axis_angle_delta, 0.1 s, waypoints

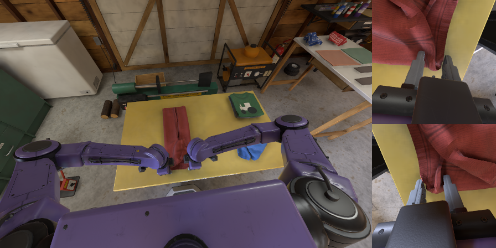R 283 -56 18, 0 13 -99, 100 -1 0, 34. L 279 58 18, 0 -14 -99, -100 1 0, 34. Base. Head -8 58. Camera 118 -10 687, 53 -7 -85, -14 -99 0

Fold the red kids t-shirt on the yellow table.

right position: 0.0 0.0 -0.1; rotation: 0.91 -0.25 -0.32 0.4
left position: 0.0 0.0 -0.1; rotation: -0.84 -0.29 0.46 0.4; gripper: 3.4
